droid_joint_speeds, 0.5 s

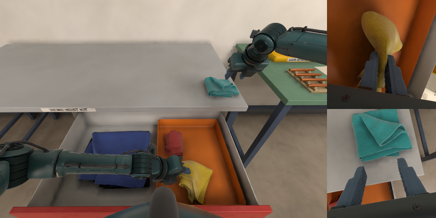R joints 100 44 -105 79 79 -59 40, 652 -282 314, 52 0 -85, 1 -100 1, 48. L joints 54 26 -99 102 35 -30 104, 376 -80 77, 23 -69 -69, 6 -70 72, 12. Torso joints 332. Base. Head 0 43. Camera 112 0 640, 73 0 -68, 0 -100 0

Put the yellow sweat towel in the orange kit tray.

[0.00, 0.00, 0.00, 0.00, 0.00, 0.00, 0.00, 0.56, 0.17, -0.06, -0.12, 0.03, 0.18, -0.44, -0.05, 0.94, -0.001, 0.000, 0.000, 0.000, 0.00, 0.00]
